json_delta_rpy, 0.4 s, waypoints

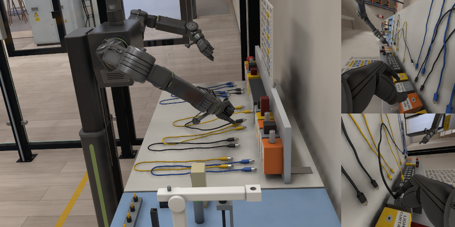R 503 -229 96, 65 4 -76, -2 100 4, 0, tips 7 36 104, 14 46 106, 5 38 53, -8 35 47, -18 35 43. L 423 445 172, 64 -2 -76, 0 100 -3, 19, tips 13 -18 104, 13 -61 105, 5 -37 62, -8 -34 56, -18 -33 50. Base. Camera 476 -1630 721, -13 92 -38, 99 10 -10

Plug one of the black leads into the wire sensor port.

{"right": {"position": {"x": 12.4, "y": -82.5, "z": -17.0}, "rotation": {"roll": -0.6, "pitch": 0.6, "yaw": 1.0}, "thumb": {"thumb_x": 6.5, "thumb_y": 7.7, "thumb_z": -1.6}, "index": {"index_x": 1.1, "index_y": -10.0, "index_z": -3.4}, "middle": {"middle_x": 0.0, "middle_y": 0.0, "middle_z": 1.0}, "ring": {"ring_x": 0.0, "ring_y": 0.8, "ring_z": 1.0}, "little": {"little_x": 0.5, "little_y": -0.8, "little_z": 0.6}}, "left": {"position": {"x": -0.6, "y": -0.8, "z": 0.5}, "rotation": {"roll": 0.2, "pitch": 0.0, "yaw": 0.2}, "thumb": {"thumb_x": -0.1, "thumb_y": 0.0, "thumb_z": -0.1}, "index": {"index_x": -0.2, "index_y": 0.0, "index_z": 0.0}, "middle": {"middle_x": -0.1, "middle_y": 0.5, "middle_z": 0.0}, "ring": {"ring_x": -0.1, "ring_y": -0.5, "ring_z": -0.3}, "little": {"little_x": 0.1, "little_y": 0.9, "little_z": 0.0}}, "base": {"forward": 0.2, "left": 0.4, "turn_left": 0.0}}
